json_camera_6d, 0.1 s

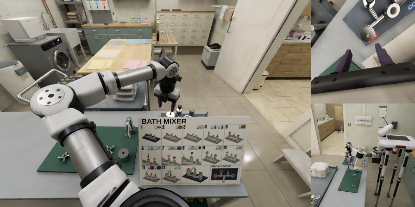R 56 19 624, 4 70 71, 87 32 -37, 60. Base. Camera 1462, 0 -75 -66
{"arm": {"position": [0.056, 0.019, 0.624], "rotation": [0.486, -0.632, 0.603, 0.873, 0.323, -0.365], "gripper": 0.060}, "base": [0.000, 0.000, 0.000]}

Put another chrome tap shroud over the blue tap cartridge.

{"arm": {"position": [0.010, 0.012, 0.584], "rotation": [0.287, -0.674, 0.681, 0.958, 0.190, -0.215], "gripper": 0.060}, "base": [0.000, 0.000, 0.000]}
